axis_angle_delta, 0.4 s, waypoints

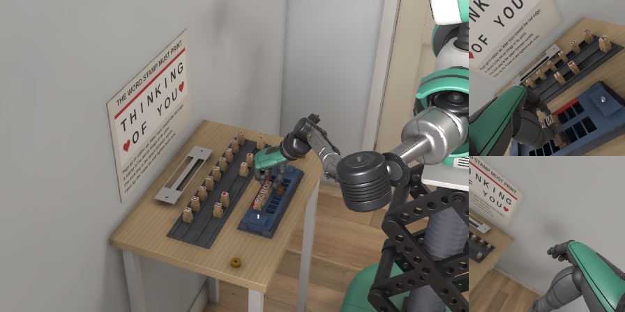R 442 -179 1278, 0 0 -100, 100 0 0, 96, tips 15 -12 123, 21 106 124, 4 106 125, -13 107 122, -28 104 102. L 445 216 891, 0 2 -100, -100 0 0, 9, tips 15 -30 124, 16 -64 125, 7 -45 66, -10 -42 59, -22 -41 53. Base. Camera 45 1426 1939, 30 -74 -60, -92 -38 0

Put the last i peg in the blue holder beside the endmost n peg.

right position: 0.0 0.0 0.0
left position: 2.6 -1.7 2.7; rotation: -0.04 -0.99 0.14 2.0; gripper: 0.9; thumb: 0.0 0.1 0.0; index: 0.0 -0.1 0.0; middle: 0.0 0.2 0.5; ring: 0.0 0.0 0.3; little: 0.1 0.2 0.4
base: 0.0 0.0 0.0
